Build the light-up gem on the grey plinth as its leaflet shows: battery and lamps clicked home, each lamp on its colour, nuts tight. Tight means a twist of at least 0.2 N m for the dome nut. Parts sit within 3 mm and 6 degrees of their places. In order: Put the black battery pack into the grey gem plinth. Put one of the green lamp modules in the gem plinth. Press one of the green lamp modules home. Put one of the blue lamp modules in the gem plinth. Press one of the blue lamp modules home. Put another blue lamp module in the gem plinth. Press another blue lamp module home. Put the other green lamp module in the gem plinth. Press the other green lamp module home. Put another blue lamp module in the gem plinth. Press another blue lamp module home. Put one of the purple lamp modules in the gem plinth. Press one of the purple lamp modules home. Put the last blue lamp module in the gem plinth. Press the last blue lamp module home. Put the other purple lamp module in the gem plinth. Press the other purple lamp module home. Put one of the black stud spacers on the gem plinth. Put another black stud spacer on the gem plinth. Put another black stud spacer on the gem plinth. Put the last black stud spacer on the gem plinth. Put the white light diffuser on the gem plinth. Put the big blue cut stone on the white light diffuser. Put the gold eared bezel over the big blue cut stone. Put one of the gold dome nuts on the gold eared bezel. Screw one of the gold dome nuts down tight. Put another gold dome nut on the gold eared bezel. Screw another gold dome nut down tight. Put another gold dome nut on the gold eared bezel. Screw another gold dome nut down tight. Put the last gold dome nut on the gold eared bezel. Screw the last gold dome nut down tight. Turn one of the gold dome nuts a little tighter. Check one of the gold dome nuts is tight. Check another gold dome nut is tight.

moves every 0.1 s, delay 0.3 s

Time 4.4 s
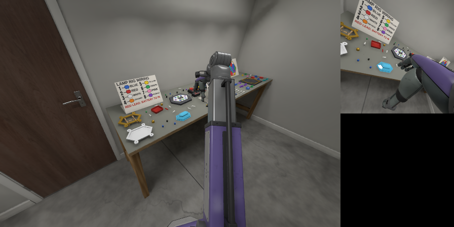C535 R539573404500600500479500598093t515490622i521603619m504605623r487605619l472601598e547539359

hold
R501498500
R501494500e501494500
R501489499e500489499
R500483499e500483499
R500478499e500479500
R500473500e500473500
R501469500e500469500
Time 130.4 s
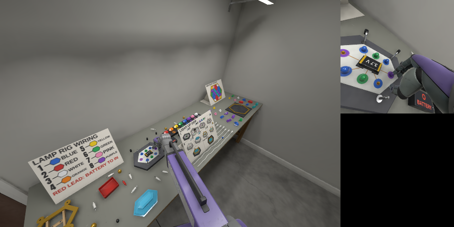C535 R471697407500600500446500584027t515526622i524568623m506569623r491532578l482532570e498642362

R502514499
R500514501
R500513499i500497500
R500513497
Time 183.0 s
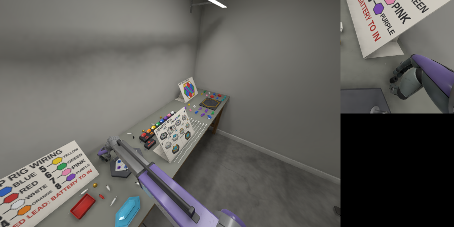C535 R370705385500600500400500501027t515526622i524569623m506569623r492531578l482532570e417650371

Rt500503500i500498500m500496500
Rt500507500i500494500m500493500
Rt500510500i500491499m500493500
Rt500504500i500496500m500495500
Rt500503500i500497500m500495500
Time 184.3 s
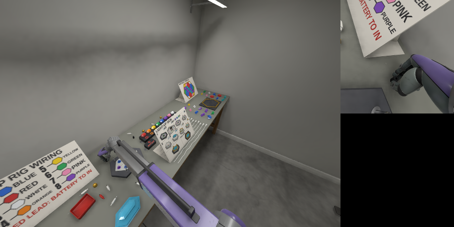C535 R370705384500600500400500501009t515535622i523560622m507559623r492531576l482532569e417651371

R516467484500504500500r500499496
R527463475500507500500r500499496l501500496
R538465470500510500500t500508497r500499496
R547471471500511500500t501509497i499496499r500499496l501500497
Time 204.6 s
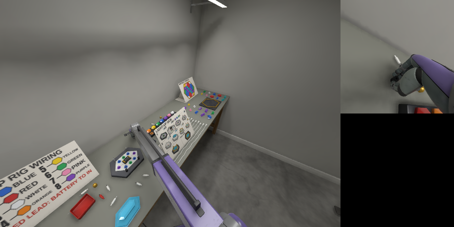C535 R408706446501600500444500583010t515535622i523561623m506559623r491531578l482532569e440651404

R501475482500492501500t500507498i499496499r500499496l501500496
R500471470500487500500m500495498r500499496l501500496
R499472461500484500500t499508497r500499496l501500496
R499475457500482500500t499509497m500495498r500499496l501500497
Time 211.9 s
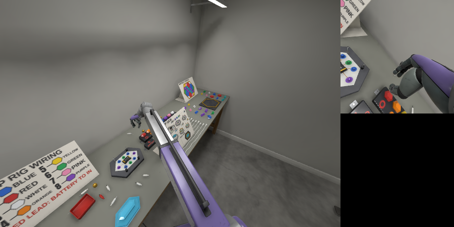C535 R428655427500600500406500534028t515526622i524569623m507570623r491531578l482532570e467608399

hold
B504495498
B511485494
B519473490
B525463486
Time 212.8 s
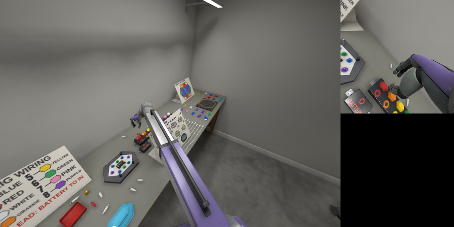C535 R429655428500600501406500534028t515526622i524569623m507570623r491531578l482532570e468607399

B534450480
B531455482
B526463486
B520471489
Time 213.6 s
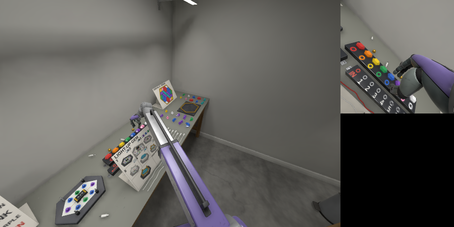C535 R428655427500600500406500534028t515526622i524569623m507570623r491531578l482532570e466608398

hold
hold
hold
hold
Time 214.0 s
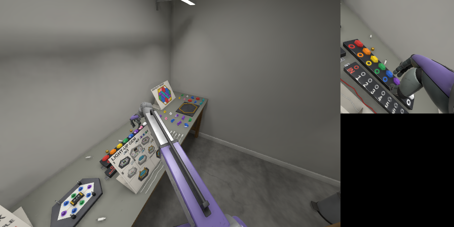C535 R428655427500600501406500534028t515526622i524569623m507570623r491531578l482532570e467607399

R505500505
R509501513
R517504526500499500500
R524506536500498500500
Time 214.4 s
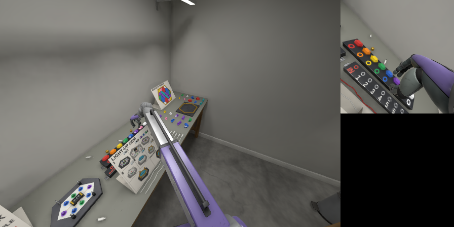C535 R428655427500600500406500534028t515526622i524569623m507570623r491531578l482532570e467608399

R530509542500498500500
R534511543500498500500
R539515538
R543517532
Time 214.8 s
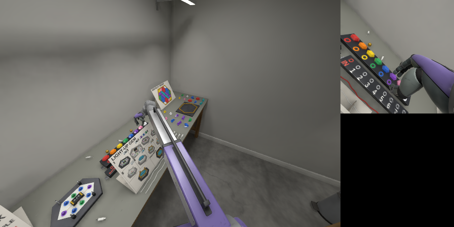C535 R433657436500600500406500533028t515526622i524569623m507570623r491531578l482532570e471609407

R546522524
R546527516
R545532509
R543536506
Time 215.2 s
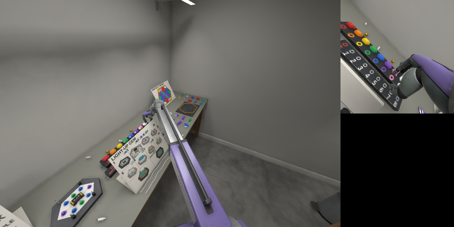C535 R449664452500600500405500531028t515526622i524569623m507570623r491531578l482532570e483614422

R542539504
R540540503
R536540503
R532539502
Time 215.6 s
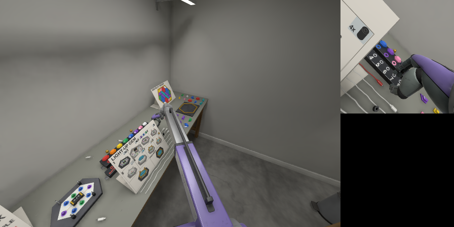C535 R466677457500600500405500531028t515526622i524569623m507570623r491531578l482532570e498625427

R522532502
R512522500
R505511499
R502503499
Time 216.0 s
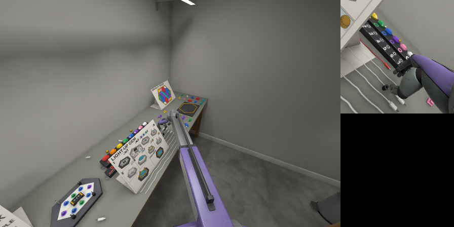C535 R479693458500600500405500531028t515526622i524569623m507570623r491531578l482532570e510639428

hold
hold
hold
hold
R501498500
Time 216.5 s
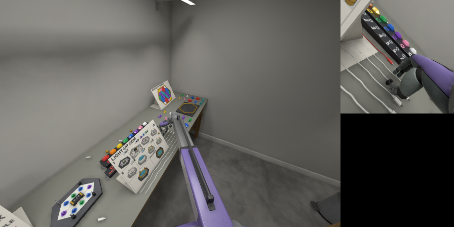C535 R481697458500600500405500531028t515526622i524569623m507570623r491531578l482532570e512644428

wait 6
R500504499
R500509499
R500515499
R501517499
R501516499
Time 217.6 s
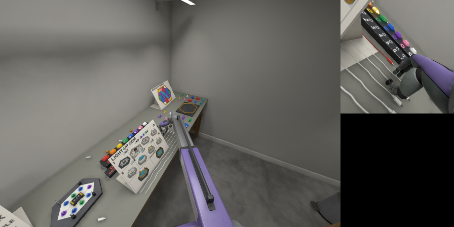C535 R481698458500600500405500531028t515526622i524569623m507570623r491531578l482532570e512644428

R501511499
R501505499
hold
hold
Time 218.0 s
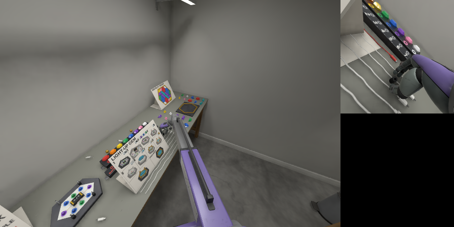C535 R481705458500600500405500531028t515526622i524569623m507570623r491531578l482532570e512650428

Rt500503500i500497500m500498500
Rt500506500i500494500m500494500
Ri500494500m500491500
Rt500506500i500494499m500494500
Rt500505500i500495499m500494500
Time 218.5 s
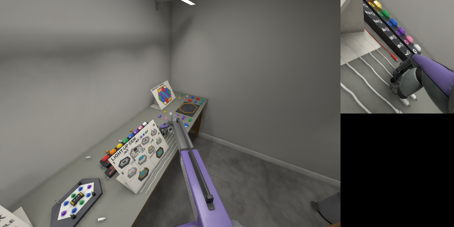C535 R481706458500600500405500531025t515528622i524567623m507569623r491531578l482532570e512651428

Rt500501499i499500500m500499499
Rt501505498i500499500m500497499r500500498l501500500
Rt501509496i499497499m499496498r500499496l501499497
R500498499t501511496i499494499m499494498l502499496
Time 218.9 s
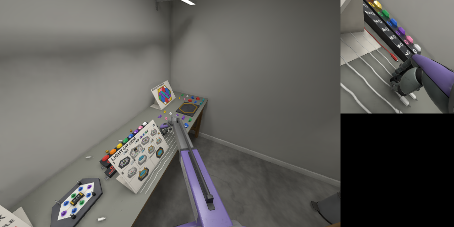C535 R481706458500600500405500531011t515534622i524560622m507560623r491531578l482532570e512651428

R500493499r500499496
R498485499t501508497r500499496l502500496
R491470498500499500500t501509497i499494498r500499496l501499496
R482458498r500499496l501499496
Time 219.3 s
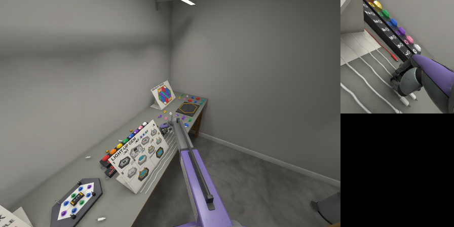C535 R481706458500600500405500531008t515537621i523561622m506559622r491531576l482531567e512651428

R474450497500499500500r500499496l501499496
R469449497500499500500r500499496l501500497
R465450495500498500500t500509497r500499496l501500497
R462452494500497501500m500495498r500499496
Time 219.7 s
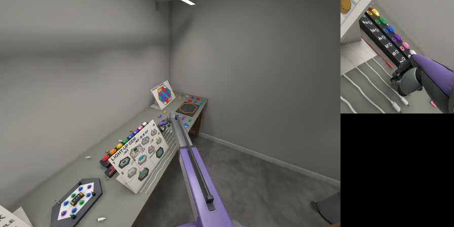C535 R476694458500600500405500530007t515537621i523560622m506558622r492529571l483530562e509643428

R459457491500497501500
R455460489500497501500r500500496l500501499
R451468485500496500500
R449475481500495500500
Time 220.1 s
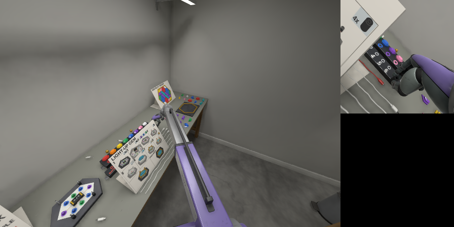C535 R462675456500600500404500528007t515537621i523560622m506558622r492528567l484530558e498626427

R447483476500495500500
R447489473500496501500
R449496469500497501500
R450500466500497501500
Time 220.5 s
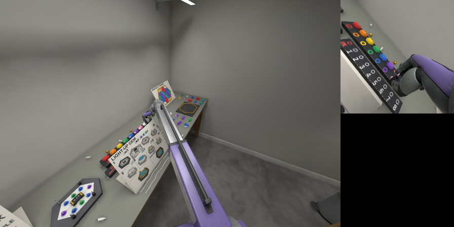C535 R443664450501600500403500522007t515537621i523560622m506558622r492528565l483531557e482615424

R453504462
R455506461
R457508458
R459508457500501500500
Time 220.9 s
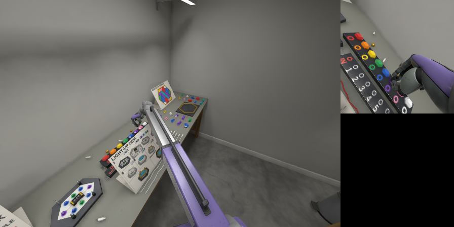C535 R423663438500600500402500518007t515537621i523560622m506558622r492528565l483531556e464614416

R461507455500502500500
R462506454500502501500
R463505453500503501500
R464504451499503501500
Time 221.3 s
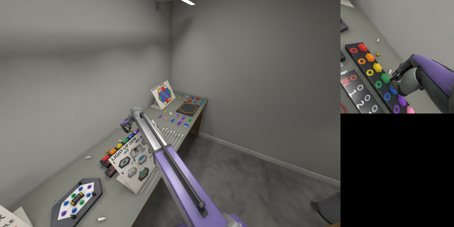C535 R406666422501600500402501519007t515537621i523560622m506558622r492528565l483531556e450616402

R465502451500503500500
R466501450500503500500
R467501449500504500500
R468501449500504501500
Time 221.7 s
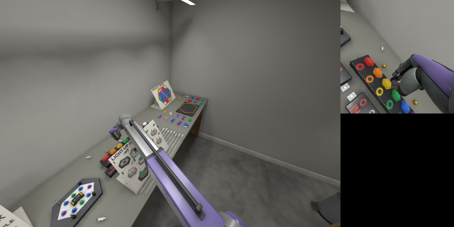C535 R392669404500600500403500522007t515537621i523560622m506558622r492528565l483531556e437619385

R469501448500504501500
R469500448500504501500
R469501447499504500500
R469502447499504500500
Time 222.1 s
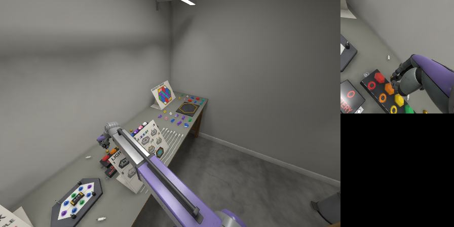C535 R378669385500600500404500527007t515537621i523560622m506558622r492528565l483531556e426620366

R470503447500504500500
R471504446500504501500
R472504446500504501500
R472506447500504501500
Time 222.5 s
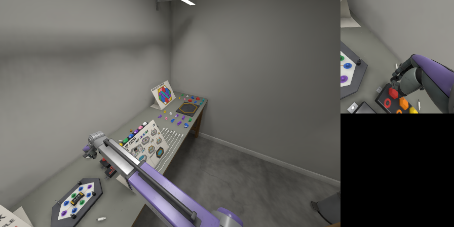C535 R366671365500600500405501533007t515537621i523560622m506558622r492528565l483531556e416620348

R472506447500504500500
R472508447500504500500
R473509446500504500500
R474511447500504501500
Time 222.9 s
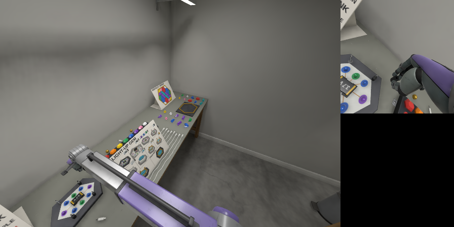C535 R356673347500600500407500537007t515537621i523560622m506558622r492528565l483531556e406622329

R474513449499504501500
R476515453499504500500
R482515464
R490513478500502500500
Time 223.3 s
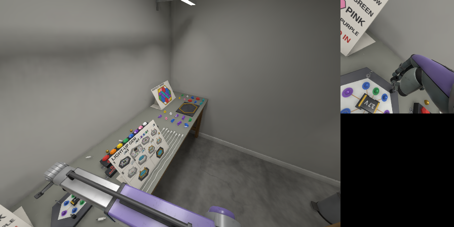C535 R344677324500600500410500543007t515537621i523560622m506558622r492528565l483531556e396626310

R497508491
hold
hold
hold
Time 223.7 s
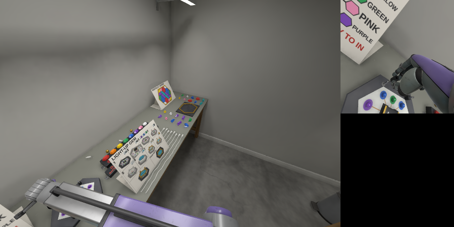C535 R338683312500600500412500547007t515537621i523560622m506558622r492528565l483531556e389631297

hold
hold
R501499501
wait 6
R500504501
R499509502501500500500
R499511502
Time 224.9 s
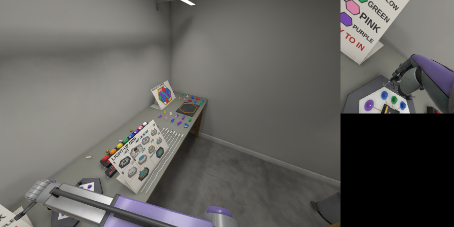C535 R338683312500600500412500547007t515537621i523560622m506558622r492528565l483531556e389632297

R499509501
R500507501
R501506501
hold
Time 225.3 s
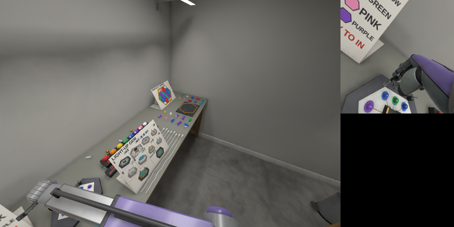C535 R337686312500600500412500547007t515537621i523560622m506558622r492528565l483531556e388634297

hold
R501499500
hold
hold
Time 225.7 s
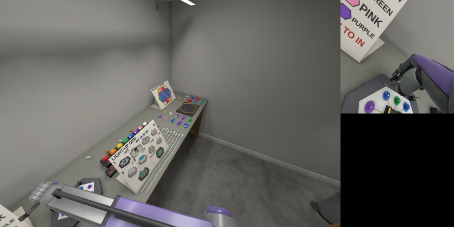C535 R337689313500600500412500547007t515537621i523560622m506558622r492528565l483531556e388636297

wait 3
R501505500
R501511500
R501519500
R501523500
R501520500
R501513500
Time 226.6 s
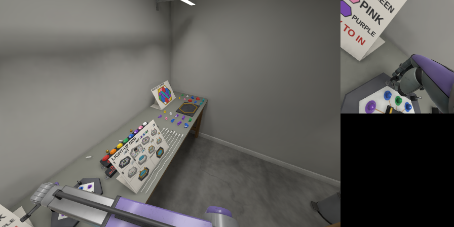C535 R337692313500600500412500547007t515537621i523560622m506558622r492528565l483531556e388638297

R501506500
hold
hold
Rt500507498i499496500m500497499
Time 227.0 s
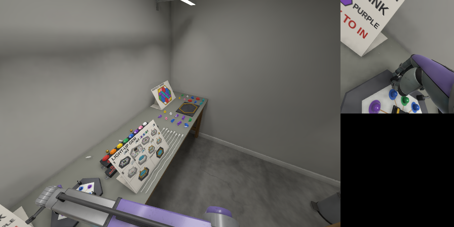C535 R337699313500600500412500547007t515537621i523560622m506558622r492528565l483531556e388645297

R501499500500501500500t500502500i500499500m500499500r500500499
Rt500499500i500501500m500501500r500501500l501500500
R501498500500500500500r499500500l500500499
R501491500t500499499i500503500r500500499l499500500
R501481500i500504501m500501500r500499500l500500501
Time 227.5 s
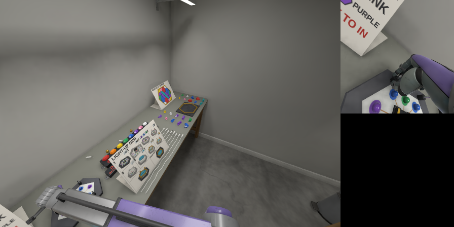C535 R337699313500600501412500547008t515536622i523560622m506558622r492528565l483531556e388645297

R501465500t500497500i500503500m500503500l500500501
R501454500t500493500i500506499m500509500r500500503l501500504
R501456500t500493501i500506500r500500503l500500505
R501469500r500502507l500501510
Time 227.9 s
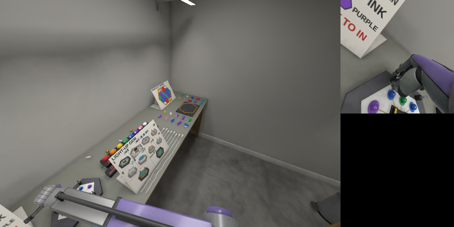C535 R337695313500600501412500547012t515534621i523564623m506559622r492528565l483531556e388643297

R500483500t500497501m500503501r500502506l500500506
Ri500499500r500501505l500500503
Rt501499500r499501503l500500504
Ri500499500r499501503l500500504
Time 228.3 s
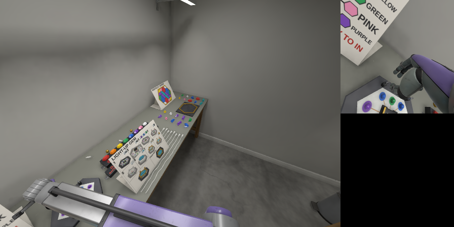C535 R337681313500600501412500547026t514527622i523570623m506568622r492529572l483531563e388630297

Rl500501502
Rt500498501i501504501
Rt499484503i501521499m500511500r500502506l500501502
Rt500461500i500543490m500532497r497522528l498505515
